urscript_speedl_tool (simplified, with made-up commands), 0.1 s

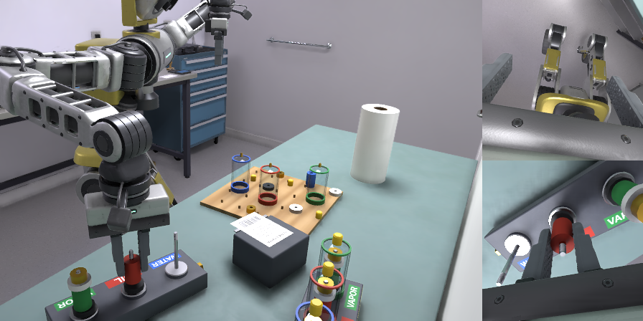R -150 389 485, 0 100 0, -92 0 -39, 24. L -61 188 1259, 0 100 0, 0 0 -100, 110. Base. Camera 476, 2 39 92, 100 -5 0

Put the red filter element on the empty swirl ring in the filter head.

right: speedl(in_tool([0.000, -0.001, 0.017, 0.00, 0.00, 0.00]), a=5)
right: rq_move(217)
left: speedl(in_tool([0.000, 0.000, 0.000, 0.00, 0.00, 0.00]), a=5)
left: rq_move(0)
set_base([0.000, 0.000, 0.00])
